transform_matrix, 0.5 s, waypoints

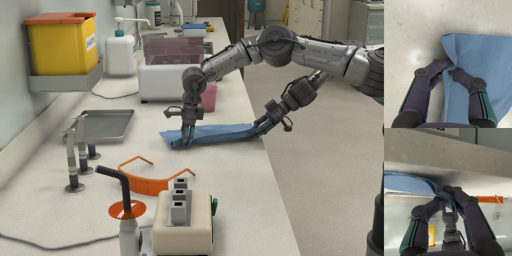R 320 255 22, 44 67 -60, -87 47 -11, 0, tips 0 -1 94, 8 0 98, -8 0 98. L 418 421 16, 16 7 -98, 87 -47 11, 0, tips 0 3 94, 8 0 96, -8 0 96. Camera -462 1223 474, 69 -65 -33, -69 -72 -2
right matrix: -0.212 -0.874 0.437 0.320 -0.568 0.474 0.673 0.255 -0.795 -0.105 -0.597 0.022; gripper: 0.000; thumb: 0.000 -0.001 0.094; index: 0.008 0.000 0.098; middle: -0.008 0.000 0.098
left matrix: 0.457 0.874 0.164 0.418 0.879 -0.472 0.066 0.421 0.135 0.114 -0.984 0.016; gripper: 0.000; thumb: 0.000 0.003 0.094; index: 0.008 0.000 0.096; middle: -0.008 0.000 0.096

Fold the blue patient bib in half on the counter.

right matrix: -0.213 -0.875 0.435 0.318 -0.568 0.473 0.674 0.255 -0.795 -0.104 -0.597 0.021; thumb: 0.000 0.026 0.069; index: 0.008 -0.028 0.074; middle: -0.008 -0.027 0.074
left matrix: 0.460 0.876 0.148 0.414 0.878 -0.473 0.070 0.423 0.131 0.098 -0.987 0.015; thumb: 0.000 -0.015 0.079; index: 0.008 0.014 0.085; middle: -0.008 0.014 0.085
